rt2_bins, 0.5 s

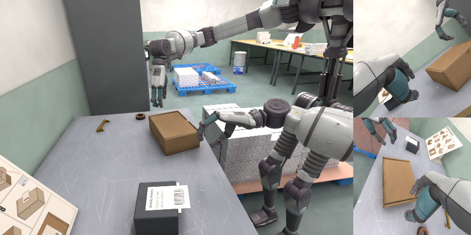R 659 -307 152, -11 -18 -98, 56 80 -21, 57, tips 21 19 153, 30 96 155, 6 97 155. L 585 42 110, 63 -12 -77, -73 25 -63, 40, tips 21 -28 153, 30 -88 155, 6 -88 155. Base. Camera 892 564 496, -30 -84 -44, -94 34 -2

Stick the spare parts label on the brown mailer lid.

0 128 128 128 128 128 128 133 128 128 128 128 128 128 128 128 128 162 213 126 108 93 123 170 128 128 128 128 128 128 128 128 128 128 128 128
